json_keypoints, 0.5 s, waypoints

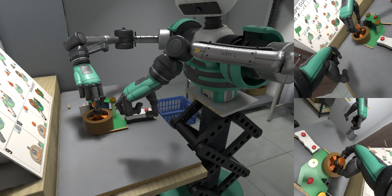R 538 7 131, 1 -1 -100, -20 98 -1, 42, tips 15 18 124, 24 75 125, 6 75 125, -10 40 66, -22 40 59. L 443 199 154, 1 0 -100, -92 39 -1, 26, tips 16 -19 107, 17 -75 107, 7 -44 74, -10 -41 66, -21 -39 59. Base. Camera 587 643 440, -33 -84 -43, -93 36 -1
{"right": {"points": [536.7, 7.7, 250.8, 543.8, -23.4, 131.1, 531.3, 37.0, 130.5], "thumb": [14.9, 18.4, 124.3], "index": [23.7, 75.2, 125.0], "middle": [5.9, 75.0, 125.4], "ring": [-10.1, 39.9, 65.9], "little": [-21.7, 39.5, 59.0]}, "left": {"points": [441.6, 198.1, 273.8, 421.7, 207.6, 153.6, 464.0, 189.6, 154.0], "thumb": [15.9, -18.6, 106.8], "index": [16.6, -75.4, 107.3], "middle": [6.5, -43.7, 73.8], "ring": [-9.6, -40.7, 65.6], "little": [-20.9, -38.5, 58.9]}, "base": [0.0, 0.0, 0.000]}

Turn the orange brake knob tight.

{"right": {"points": [539.0, 9.6, 250.8, 559.1, -14.3, 130.9, 517.4, 31.6, 130.8], "thumb": [15.1, 18.4, 124.3], "index": [23.7, 74.5, 125.0], "middle": [5.9, 75.8, 125.4], "little": [-21.0, 39.5, 58.4]}, "left": {"points": [441.6, 198.5, 273.3, 421.5, 207.9, 153.1, 464.0, 189.8, 153.4], "thumb": [16.4, -18.5, 106.8], "middle": [6.6, -43.8, 73.5], "little": [-21.4, -38.6, 58.2]}, "base": [0.1, 0.2, 0.000]}
